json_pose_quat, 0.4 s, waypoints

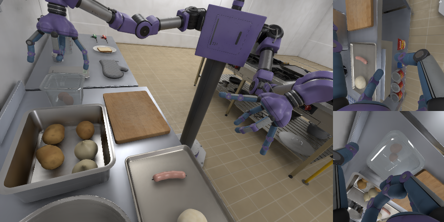R 697 -705 200, 24 4 -97, -48 87 -9, 178, tips 0 -101 179, -14 0 153, 0 97 179, 25 0 113. L 709 82 150, 7 -60 -79, -97 13 -19, 45, tips 0 32 179, 143 0 160, 0 -32 179, -146 0 158. Camera 1248 -158 510, -81 -8 -58, -23 96 18
{"right": {"position": [0.697, -0.705, 0.200], "rotation": [0.123, -0.252, 0.960, -0.012], "gripper": 0.178, "thumb": [0.000, -0.101, 0.179], "index": [-0.014, 0.000, 0.153], "middle": [0.000, 0.097, 0.179], "ring": [0.025, 0.000, 0.113]}, "left": {"position": [0.709, 0.082, 0.150], "rotation": [0.172, 0.599, -0.733, 0.271], "gripper": 0.045, "thumb": [0.000, 0.032, 0.179], "index": [0.143, 0.000, 0.160], "middle": [0.000, -0.032, 0.179], "ring": [-0.146, 0.000, 0.158]}}

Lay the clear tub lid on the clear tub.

{"right": {"position": [0.691, -0.689, 0.237], "rotation": [0.147, -0.258, 0.955, 0.019], "gripper": 0.177, "index": [-0.016, 0.000, 0.152], "middle": [0.000, 0.096, 0.179], "ring": [0.026, 0.000, 0.113]}, "left": {"gripper": 0.044, "index": [0.146, 0.000, 0.157], "middle": [0.000, -0.033, 0.179], "ring": [-0.145, 0.000, 0.158]}}
